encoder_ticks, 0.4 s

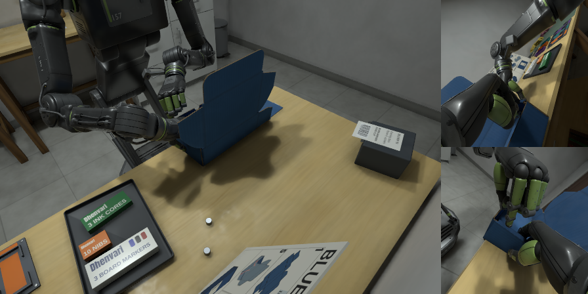R joints 36 22 -25 80 76 -88 -66, 482 -114 812, -1 15 -99, -2 99 15, 8, tips 15 39 123, 20 61 124, 4 62 123, -12 62 121, -28 62 109. L joints 16 8 -51 114 -4 -49 8, 429 -106 867, 53 -25 -81, -50 68 -54, 0, tips 22 -44 81, 17 -47 124, 6 -44 74, -10 -41 66, -23 -39 60. Torso joints 401. Base. Camera 965 -391 1327, -55 47 -70, 68 73 -5
2454,2300,1761,2958,2908,1043,1292,8,15,39,123,20,61,124,4,62,123,-12,62,121,-28,62,109,2224,2144,1468,3349,2003,1494,2134,0,22,-44,81,17,-47,124,6,-44,74,-10,-41,66,-23,-39,60,401,0,0,2048

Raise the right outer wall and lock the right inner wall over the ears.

2455,2299,1762,2958,2908,1043,1295,0,20,74,104,20,38,113,5,54,121,-12,56,119,-28,61,109,2232,2144,1467,3350,2017,1465,2130,0,22,-44,81,21,-29,115,6,-44,75,-10,-40,67,-22,-39,61,401,0,0,2048
